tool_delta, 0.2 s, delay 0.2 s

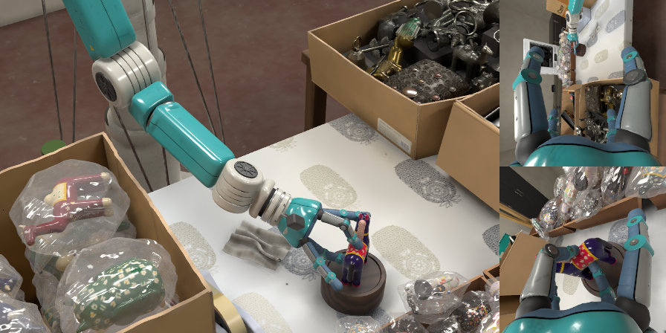R 148 948 834, 87 35 -36, -32 94 12, 22, tips 0 -15 122, 80 0 120, 0 20 123, -81 0 120. L 129 716 1463, -8 44 -89, -87 41 28, 126, tips 0 73 123, 73 0 123, 0 -73 123, -73 0 123. Camera 1054, -1 67 74, 100 2 0

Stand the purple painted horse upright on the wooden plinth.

R500498499500500500512t500492500i502500499m500507499r498500498 L500500500500500500500
